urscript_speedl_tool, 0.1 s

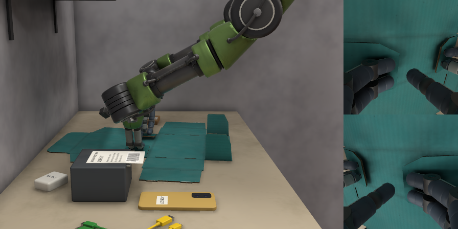R -79 328 1208, -5 81 -59, 8 59 80, 13, tips 0 -16 145, 12 15 146, -12 14 147. L -91 329 1101, 6 81 58, 9 -58 81, 13, tips 0 16 145, 12 -15 146, -12 -15 146. Base. Camera 363, 0 23 97, 100 0 0

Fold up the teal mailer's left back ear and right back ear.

speedl(in_tool([0.000, 0.000, 0.000, 0.00, 0.00, 0.00]), a=5) # right
rq_move(228) # right
set_thumb([0.000, 0.000, 0.000]) # right
set_index([0.000, 0.000, 0.000]) # right
set_middle([0.000, 0.000, 0.000]) # right
speedl(in_tool([0.000, 0.000, 0.000, 0.00, 0.00, 0.00]), a=5) # left
rq_move(227) # left
set_thumb([0.000, 0.000, 0.000]) # left
set_index([0.000, 0.000, 0.000]) # left
set_middle([0.000, 0.000, 0.000]) # left
set_base([0.000, 0.000, 0.00])
